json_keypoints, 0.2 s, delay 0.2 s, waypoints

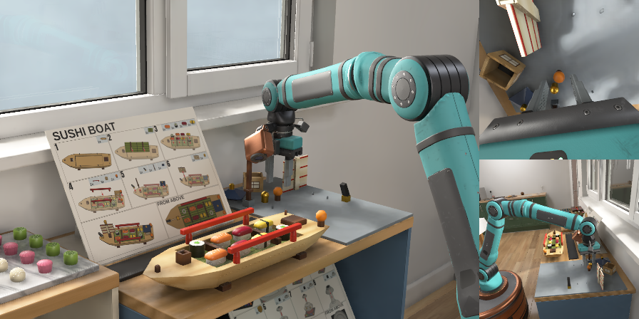R 886 -187 65, 0 0 -100, -97 -26 0, 44. Camera -448 1062 596, 74 -62 -25, -64 -77 2
{"arm": {"points": [885.3, -187.2, 184.7, 916.4, -178.7, 64.7, 854.7, -195.2, 64.6]}}

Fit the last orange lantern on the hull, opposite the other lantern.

{"arm": {"points": [886.4, -186.3, 152.4, 916.9, -177.5, 32.3, 855.3, -194.0, 32.4]}}
